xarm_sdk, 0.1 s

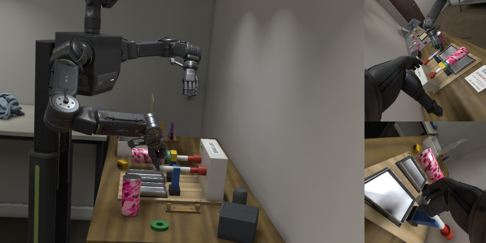R 416 -173 110, 28 10 -95, -35 94 0, 14, tips 11 26 104, 19 53 105, 4 53 105, -8 36 47, -18 35 43. L 422 140 330, -4 0 -100, -34 94 1, 81, tips 12 21 98, 18 -99 98, 3 -100 100, -11 -100 96, -23 -96 80. Base. Camera 844 -1643 624, -23 95 -22, 96 25 9
right.set_servo_cartesian([416.1, -172.7, 110.4, -179.8, 17.5, -159.6])
right.set_gripper_position(146)
right.move_thumb(11.5, 26.4, 104.0)
right.move_index(18.7, 52.8, 105.1)
right.move_middle(4.4, 52.8, 105.3)
right.move_ring(-8.1, 36.1, 47.1)
right.move_little(-18.3, 34.7, 43.2)
left.set_servo_cartesian([422.2, 140.2, 330.3, 179.5, -2.2, -160.1])
left.set_gripper_position(850)
left.move_thumb(12.3, 21.1, 98.1)
left.move_index(17.6, -99.3, 98.1)
left.move_middle(2.9, -100.0, 99.8)
left.move_ring(-10.7, -100.3, 96.2)
left.move_little(-23.3, -96.1, 79.6)
base.move(0.0, 0.0, 0.0)

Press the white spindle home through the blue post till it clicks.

right.set_servo_cartesian([427.2, -168.8, 110.8, -179.8, 17.6, -159.6])
right.set_gripper_position(2)
right.move_thumb(17.0, 67.0, 78.7)
right.move_index(16.5, 30.7, 94.9)
right.move_middle(3.8, 32.5, 94.6)
right.move_ring(-8.2, 35.9, 46.8)
right.move_little(-18.0, 34.7, 43.3)
left.move_thumb(12.2, 21.2, 98.1)
left.move_index(17.6, -99.5, 97.8)
left.move_middle(2.9, -99.6, 99.6)
left.move_ring(-10.7, -100.4, 96.3)
left.move_little(-24.1, -96.6, 79.1)
base.move(-0.1, 0.0, 0.0)
